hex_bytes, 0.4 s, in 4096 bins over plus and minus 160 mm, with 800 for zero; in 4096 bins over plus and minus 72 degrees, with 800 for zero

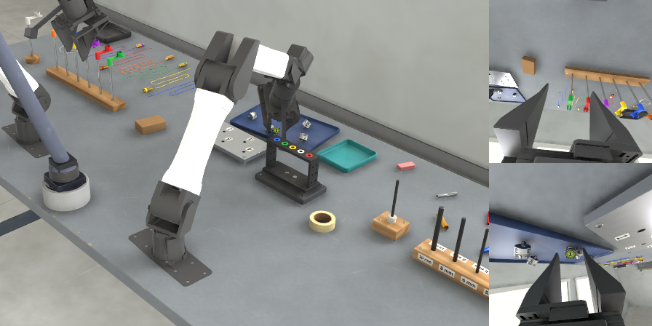R 106 857 1621, -11 76 64, -98 3 -20, 42. L -407 696 1705, 25 95 20, -64 1 77, 75. Camera 885, 1 51 86, 100 -3 0

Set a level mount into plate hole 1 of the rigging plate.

7F78058728007F27DC6F3800800800800800800000
